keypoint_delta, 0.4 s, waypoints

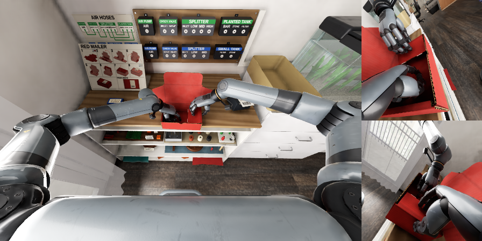R 102 545 433, -10 100 1, -99 -10 9, 37, tips 17 20 123, 26 73 125, 6 75 125, -15 73 121. L -68 606 427, -8 100 -3, -95 -8 -29, 0, tips 36 -77 94, 30 -110 120, 6 -40 65, -13 -38 59. Base. Head 0 55. Camera 1423, 0 82 57, 100 0 0

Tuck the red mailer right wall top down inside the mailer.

R493516503502498500521504499t501508499i500496499m500498499r500495500 L499515499485498496485500495t500499501i498522505m500500500r500500500 B500500500
